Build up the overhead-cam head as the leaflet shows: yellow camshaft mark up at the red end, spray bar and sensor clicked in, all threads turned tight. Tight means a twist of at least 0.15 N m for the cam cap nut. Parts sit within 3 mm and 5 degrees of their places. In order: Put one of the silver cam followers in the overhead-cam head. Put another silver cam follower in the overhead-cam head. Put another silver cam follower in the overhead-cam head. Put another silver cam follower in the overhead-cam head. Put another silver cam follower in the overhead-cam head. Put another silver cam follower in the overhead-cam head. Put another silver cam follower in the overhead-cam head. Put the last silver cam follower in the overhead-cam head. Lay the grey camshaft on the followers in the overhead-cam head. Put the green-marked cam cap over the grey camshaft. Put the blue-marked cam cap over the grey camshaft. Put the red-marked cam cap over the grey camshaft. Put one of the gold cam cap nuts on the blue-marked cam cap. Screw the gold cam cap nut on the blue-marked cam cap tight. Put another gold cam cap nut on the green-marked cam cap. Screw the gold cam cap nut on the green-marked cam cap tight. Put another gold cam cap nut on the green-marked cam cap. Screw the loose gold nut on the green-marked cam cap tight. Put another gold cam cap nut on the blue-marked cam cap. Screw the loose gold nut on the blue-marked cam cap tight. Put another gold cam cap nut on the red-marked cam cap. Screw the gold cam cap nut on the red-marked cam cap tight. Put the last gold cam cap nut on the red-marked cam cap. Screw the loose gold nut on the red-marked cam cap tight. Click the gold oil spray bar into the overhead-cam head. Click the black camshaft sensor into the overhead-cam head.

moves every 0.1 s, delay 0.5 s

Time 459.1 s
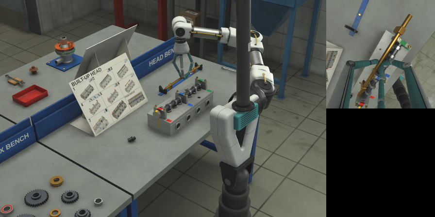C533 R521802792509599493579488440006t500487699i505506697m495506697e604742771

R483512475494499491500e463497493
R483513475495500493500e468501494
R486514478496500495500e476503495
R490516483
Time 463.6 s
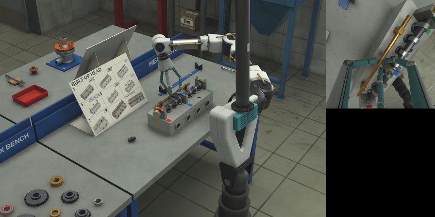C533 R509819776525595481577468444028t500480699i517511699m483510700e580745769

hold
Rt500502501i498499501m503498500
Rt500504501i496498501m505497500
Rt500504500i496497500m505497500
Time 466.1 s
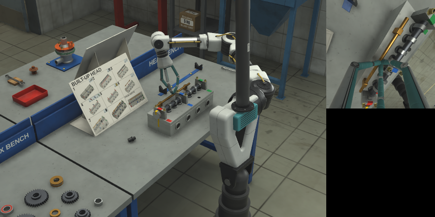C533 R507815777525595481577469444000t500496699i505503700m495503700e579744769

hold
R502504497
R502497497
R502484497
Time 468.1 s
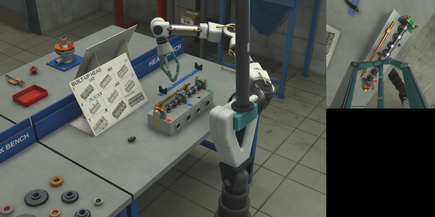C533 R507797777525595481577468444000t500495699i505503700m495504700e578732765

B466546499
B463549499
B462550500
B464548500
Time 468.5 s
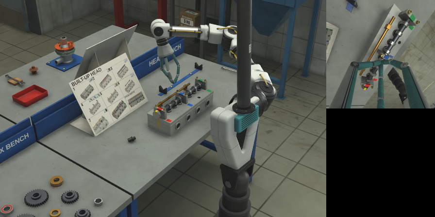C533 R508797773525595480577468444000t500495699i505503700m495504700e578731760

B467544499
B471538500
B477530500
B485520500
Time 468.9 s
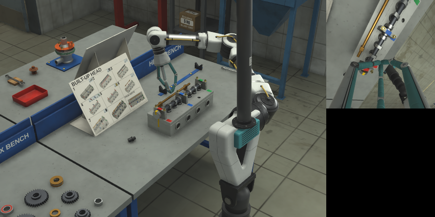C533 R504796747525595481576468444000t500495699i505503700m495504700e574731736

B493509500
hold
hold
hold
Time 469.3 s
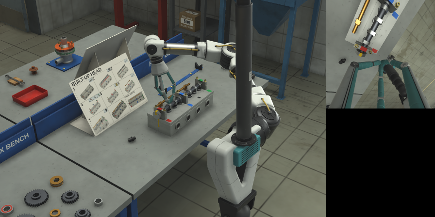C533 R502796723525595481576468444000t500495699i505503700m495504700e573732713

hold
Rt500503498
hold
hold
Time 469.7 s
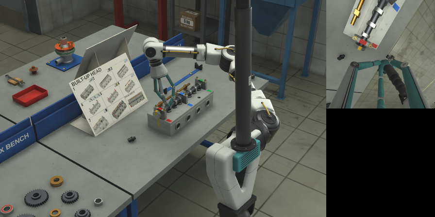C533 R501797717525595481576468444000t500495699i505503700m495504700e573732706

Rt500504499
hold
hold
R494500497504511498500t500503499i495498498m505498498
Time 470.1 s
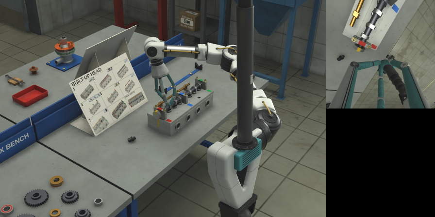C533 R502797718525595481576468444000t500495699i505503700m495503700e573732706

R488502496507525496500t500495500i502502499m497502499
R480507494512542494500t500485501i512508500m487508500e484494494
R476512493515555492500t500481501i516510500m483510500e482495493
R474515492518563492500t500486500e481494493
R474517492518567491500e482494491
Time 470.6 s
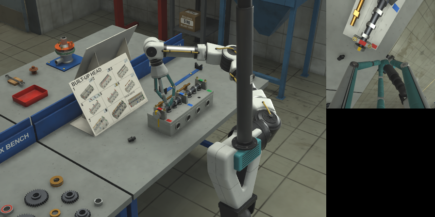C533 R502797717525595481576468444000t500494699i505503700m495503700e572732706

R476516493518569492500e482493492
R477516494517570492500e484492490
R477515493517571493500t500501500i500499500m500499500e483493491
R478515493516571494500e483493491
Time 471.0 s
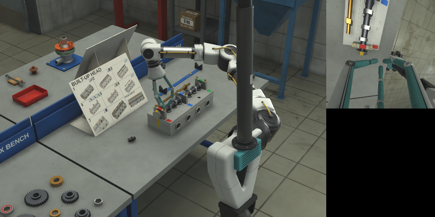C533 R496799716523596482548472417025t500480700i515509700m484510700e569730705

R478515494515571494500e483492489
R479514494514571495500e483492489
R480514494514571495500e482493489
R480514494513571496500
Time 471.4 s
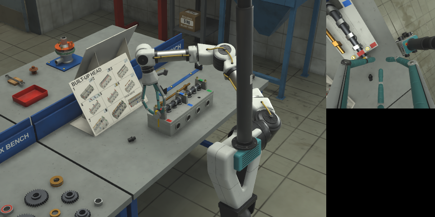C533 R488805715520597485474490404039t500474699i521513700m478513700e563727702

R480514494512571496500e485503494
R480515494512571497500e484504494
R480516494511572497500e487508496
R479515493510572498500e486506495
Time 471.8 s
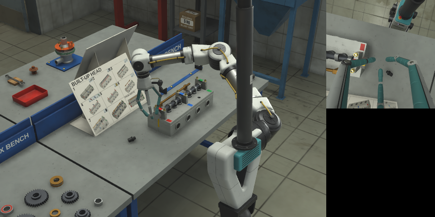C533 R481810713516598488413508451037t500475699i522512700m478513700e557724698

R479515493510572499500e488511498
R479515493509572499500
R479517494508572500500e487511497
R478517494507572500500e485510494
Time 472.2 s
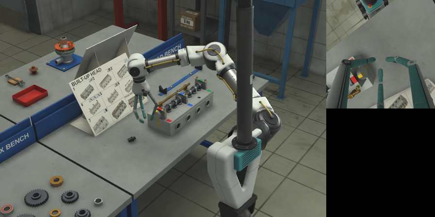C533 R474815712512599491405514528037t500475699i522512700m478513700e552723695

R478517493507572501500e484513496
R477519493506572501500e482514494
R476520493505571502500
R477520493505567502500
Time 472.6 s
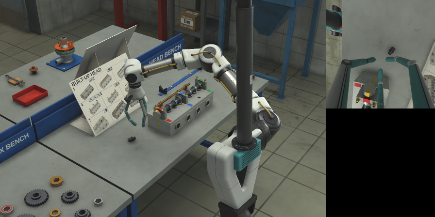C533 R467821710508599494455509589037t500475699i522512700m478513700e548725693

R481519494504555503500
R486517495503540502500
R492511497501524502500
hold
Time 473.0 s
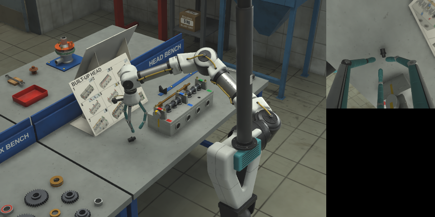C533 R459827709504600497533502594037t500475699i522512700m478513700e543728691

hold
hold
R500499498
hold
